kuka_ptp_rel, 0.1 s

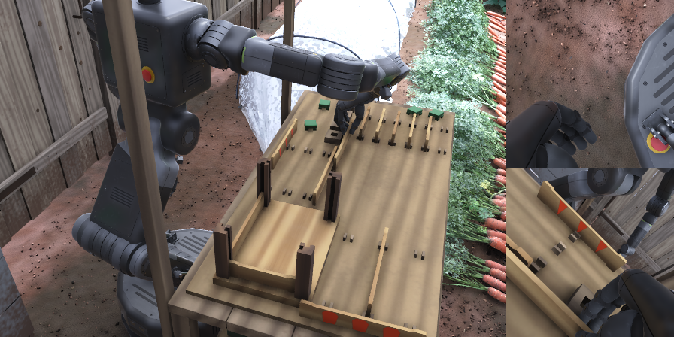R joints 29 88 -43 88 122 -91 -119, 275 -488 913, 1 0 -100, -40 92 0, 4, tips 15 36 125, 21 56 126, 4 54 125, -12 50 122, -28 51 109. L joints 22 20 -96 33 66 -25 28, 170 250 411, -65 5 -76, -76 8 65, 42, tips 15 -18 125, 21 -75 125, 4 -75 125, -12 -76 122, -27 -78 109. Torso joints 326. Base. Camera -942 -987 1672, 67 47 -57, 57 -82 -1

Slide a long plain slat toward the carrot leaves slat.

R: GRIP(4.7)
R: SET_thumb({thumb_x 0.0, thumb_y -2.7, thumb_z 0.5})
R: SET_index({index_x 0.1, index_y 2.1, index_z 0.5})
R: SET_middle({middle_x 0.0, middle_y 1.5, middle_z 0.0})
R: SET_ring({ring_x 0.1, ring_y 1.2, ring_z 0.1})
R: SET_little({little_x -0.1, little_y 1.6, little_z 0.1})
L: GRIP(41.5)
